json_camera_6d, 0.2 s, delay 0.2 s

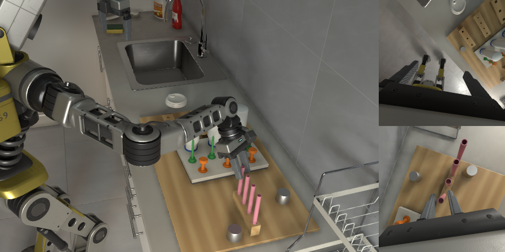R 158 136 1199, 29 90 33, -65 44 -62, 29. L -252 -323 1383, -2 81 59, 77 39 -51, 110. Base. Camera 949, 2 -81 -58
{"right": {"position": [0.158, 0.136, 1.199], "rotation": [0.706, 0.033, -0.708, -0.647, 0.437, -0.625], "gripper": 0.029}, "left": {"position": [-0.252, -0.323, 1.383], "rotation": [0.640, -0.437, 0.632, 0.768, 0.390, -0.508], "gripper": 0.110}, "base": [0.000, 0.000, 0.000]}

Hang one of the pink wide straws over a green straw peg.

{"right": {"position": [0.158, 0.135, 1.198], "rotation": [0.707, 0.029, -0.706, -0.646, 0.431, -0.630], "gripper": 0.011}, "left": {"position": [-0.252, -0.323, 1.383], "rotation": [0.639, -0.437, 0.633, 0.768, 0.390, -0.508], "gripper": 0.110}, "base": [0.000, 0.000, 0.000]}
